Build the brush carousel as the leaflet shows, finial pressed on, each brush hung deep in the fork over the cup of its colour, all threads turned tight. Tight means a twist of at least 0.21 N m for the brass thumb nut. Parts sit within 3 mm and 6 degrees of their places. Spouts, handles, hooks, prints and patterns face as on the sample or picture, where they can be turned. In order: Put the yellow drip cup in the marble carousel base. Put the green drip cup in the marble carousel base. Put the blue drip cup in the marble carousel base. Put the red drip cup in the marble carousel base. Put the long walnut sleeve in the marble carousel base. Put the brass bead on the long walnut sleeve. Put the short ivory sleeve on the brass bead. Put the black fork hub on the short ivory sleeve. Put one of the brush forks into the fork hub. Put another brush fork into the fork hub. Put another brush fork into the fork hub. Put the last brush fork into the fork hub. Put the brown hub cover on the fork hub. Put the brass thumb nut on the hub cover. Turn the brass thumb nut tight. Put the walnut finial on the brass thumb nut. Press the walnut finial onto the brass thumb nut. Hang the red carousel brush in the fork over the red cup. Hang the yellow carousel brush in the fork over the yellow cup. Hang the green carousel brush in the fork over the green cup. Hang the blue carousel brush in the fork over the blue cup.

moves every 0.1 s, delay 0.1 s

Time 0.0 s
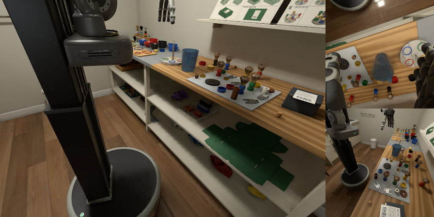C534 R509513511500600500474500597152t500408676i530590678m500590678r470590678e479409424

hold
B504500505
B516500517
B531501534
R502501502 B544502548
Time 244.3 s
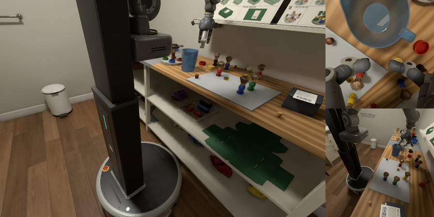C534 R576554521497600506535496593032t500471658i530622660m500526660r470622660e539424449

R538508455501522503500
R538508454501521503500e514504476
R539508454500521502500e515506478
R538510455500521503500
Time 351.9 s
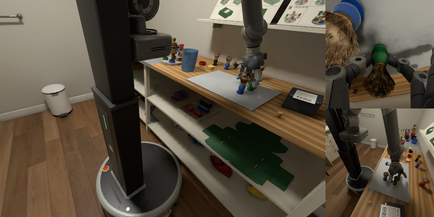C534 R631584446529596501499500600027t500473676i530605672m500524678r470604672e556437435

R509497499500500519500i500498501r500494503
R510497500500500521500i500494503r500494503
R511499500500500520500
R510500500500500519500
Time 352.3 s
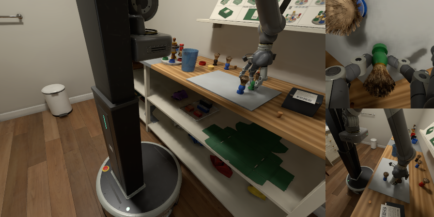C534 R634583445501600500498500600027t500473676i530602673m500524678r470597676e564448432

R509500500500500518500i500496502
R508500500500500515500i500495502
R507502500500501509500
R507503500500501498500
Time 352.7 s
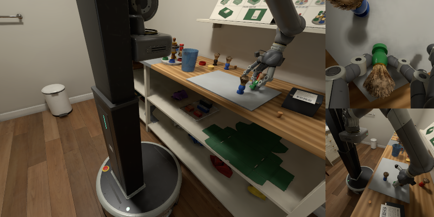C534 R638583445477597499498500600027t500473676i530597675m500524678r470595676e571463432

R507504500500500488500
R508508500500500482500
R508510500500500480500t500505499m500492498
R505509501500500484500t500502500m500498500
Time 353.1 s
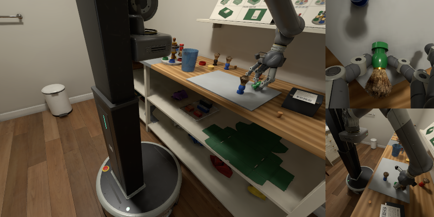C534 R642585445495600500499500600027t500473676i530595676m500524677r470595676e568455432

R503505501500500489500t500499500m500501500
Rt500498500m500502500
R499501499t500496500m500503500
R496501499t500495500i500502499m500505500r500502499
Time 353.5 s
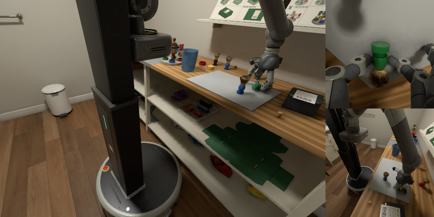C534 R643587446508600500499500600030t500472676i530595676m500526678r470595676e566451432

R493500500t500494500i500515492m500506500r500515492
R489500501i500520489r500522487
R486501501i500520488m500503500r500522486
R486501500i500515489r500514490
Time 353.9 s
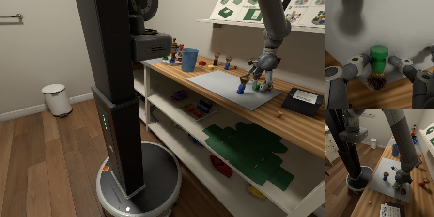C534 R640588445508600500499500600042t500466676i530611668m500531678r470612667e564449433

R489501500i500510492r500508493
Rr500505496
Ri500505496r500504497
hold
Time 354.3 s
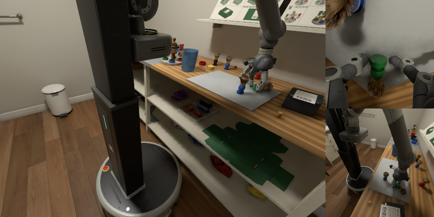C534 R636588445509600500499500600043t500465676i530623659m500532678r470621661e564447433

hold
R500500499500501499500
R501500498t500505500m500496500
R500499498501501500500t500506500m500495500
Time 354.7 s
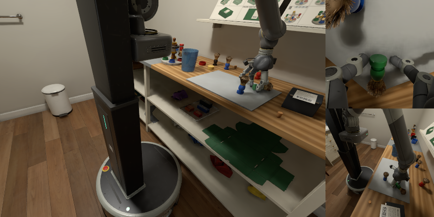C534 R636588445509600500500500600043t500465676i530623658m500532678r470625657e563447433

hold
R500500500t500506500m500495500
Rt500506500m500495500
Rt500502499m500498499r500499501
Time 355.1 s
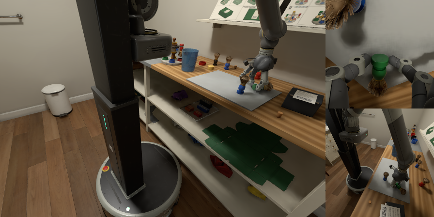C534 R636588445509600501500499600033t500471676i530623659m500528678r470625657e564447432

Ri500499500m500497499r500496504
Ri500498502r500494505
hold
Ri500500499
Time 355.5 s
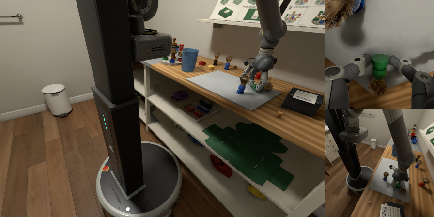C534 R636588445509600501500499600033t500471676i530619662m500528678r470620661e564447432

Rr500497502
R500499500
R501493500
R502485499
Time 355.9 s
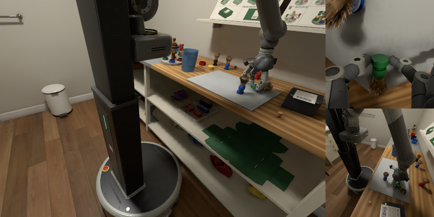C534 R636588445509600501500499600033t500471676i530615665m500528678r470617663e563446432

R503477499
R504473500
R505471501
R507470500
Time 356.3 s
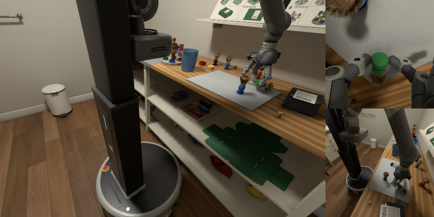C534 R638577445509600501500499600033t500471676i530614666m500528678r470617663e559441431

R509469500
R508467500
R502460502
R493456505
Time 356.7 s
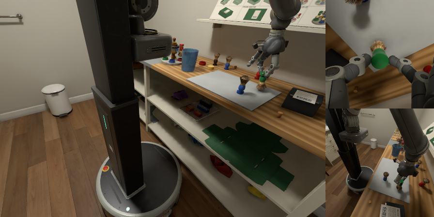C534 R641563445509600501500499600033t500471676i530614666m500527678r470617663e555435430

R477465513500501501500
R462479521500501502500
R452490527500501503500
R447496529500501503500
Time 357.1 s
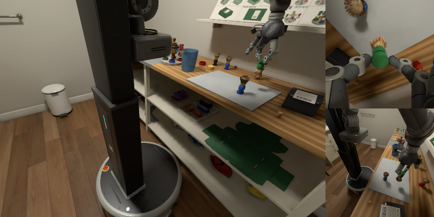C534 R629550452508600501501499600033t500471676i530614666m500527678r470617663e543423433

R444499530500501503500
R444499530501501503500
R445499530501501503500
R445499529500501504500
